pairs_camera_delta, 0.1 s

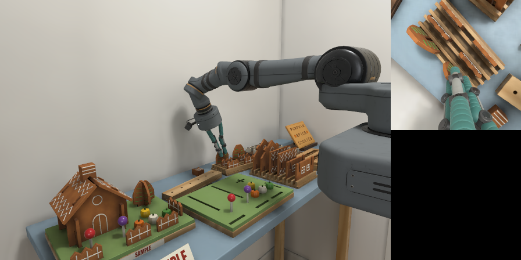R 111 93 1101, 37 84 40, 56 15 -82, 13. Base. Camera 381, -4 -98 -19

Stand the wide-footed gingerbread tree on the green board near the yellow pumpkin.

position x=+0 y=-6 z=-1 grip=-5
